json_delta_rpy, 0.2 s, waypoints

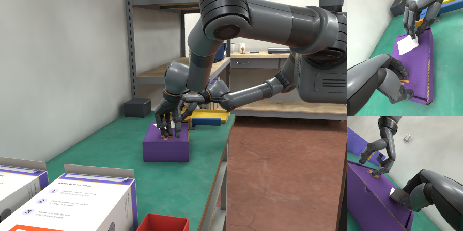R 553 -63 861, 47 39 -79, 60 51 61, 0, tips 17 39 123, 24 53 124, 6 52 125, -13 41 61. L 523 92 854, -16 11 -98, -78 59 19, 35, tips 17 -21 123, 26 -72 124, 6 -72 124, -13 -40 66. Base. Camera 209 1071 1199, 29 -92 -27, -96 -29 -3

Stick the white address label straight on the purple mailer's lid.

{"right": {"position": {"x": 3.1, "y": 2.1, "z": 10.6}, "rotation": {"roll": 0.1, "pitch": 0.0, "yaw": 0.0}, "thumb": {"thumb_x": 1.0, "thumb_y": 9.8, "thumb_z": -3.3}, "index": {"index_x": 0.0, "index_y": -4.5, "index_z": -2.0}, "middle": {"middle_x": 0.0, "middle_y": -4.7, "middle_z": -2.1}, "ring": {"ring_x": 0.0, "ring_y": 0.0, "ring_z": -1.1}}, "left": {"position": {"x": -0.4, "y": 0.6, "z": -2.9}, "rotation": {"roll": 0.2, "pitch": 0.3, "yaw": 0.0}, "grip": 0.38, "thumb": {"thumb_x": 0.0, "thumb_y": 0.1, "thumb_z": 0.0}, "index": {"index_x": 0.0, "index_y": -1.7, "index_z": 0.6}, "middle": {"middle_x": 0.0, "middle_y": -0.3, "middle_z": 0.6}, "ring": {"ring_x": 0.0, "ring_y": -0.1, "ring_z": -0.3}}, "base": {"forward": 0.1, "left": 0.0, "turn_left": 0.0}}
